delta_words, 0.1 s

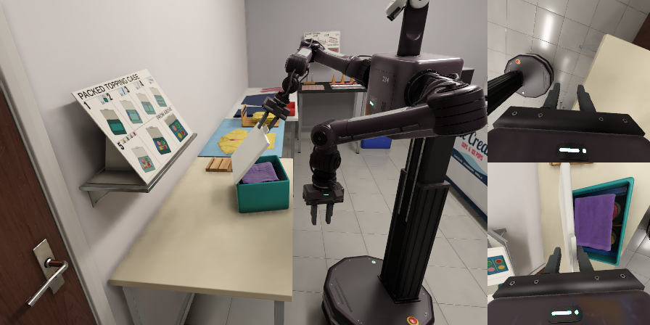R 65 404 1187, -55 84 -5, 83 55 7, 30. L 212 564 746, 0 100 0, -100 0 -7, 34. Base. Camera 736, -2 43 90, 100 5 0

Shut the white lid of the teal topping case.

R right 33 down 29 away 3 tipleft 2 L right 0 B500500500
